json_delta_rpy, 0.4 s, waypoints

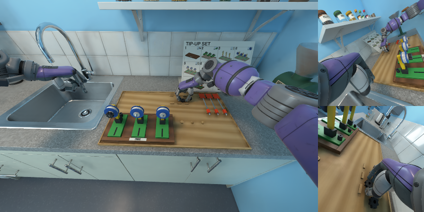R 645 -122 20, 0 0 -100, 26 96 0, 25, tips 15 26 124, 24 67 125, 7 66 125, -10 40 66. L 519 334 160, 14 -32 -94, -61 72 -33, 0, tips 21 -44 80, 17 -48 124, 6 -44 74, -10 -40 66. Base. Head 2 44. Camera 162 3 425, 72 3 -69, 4 -100 0

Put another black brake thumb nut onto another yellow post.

{"right": {"position": {"x": 0.1, "y": 0.1, "z": -0.2}, "rotation": {"roll": 0.0, "pitch": -0.1, "yaw": -0.4}, "grip": 0.06, "thumb": {"thumb_x": -0.2, "thumb_y": 0.2, "thumb_z": 0.0}, "index": {"index_x": -0.9, "index_y": -4.4, "index_z": 0.1}, "middle": {"middle_x": 0.0, "middle_y": -8.3, "middle_z": 0.3}, "ring": {"ring_x": 0.0, "ring_y": 0.4, "ring_z": -0.5}}, "left": {"position": {"x": 0.0, "y": 0.1, "z": -0.1}, "rotation": {"roll": 0.4, "pitch": 0.1, "yaw": 0.0}, "thumb": {"thumb_x": 0.4, "thumb_y": -0.2, "thumb_z": 0.3}, "index": {"index_x": -0.1, "index_y": 0.5, "index_z": 0.2}, "middle": {"middle_x": -0.3, "middle_y": 0.0, "middle_z": 0.5}, "ring": {"ring_x": 0.3, "ring_y": -0.2, "ring_z": -0.3}}, "base": {"forward": 0.3, "left": -0.2, "turn_left": 0.0}, "head": {"pan": -0.2, "tilt": -0.1}}
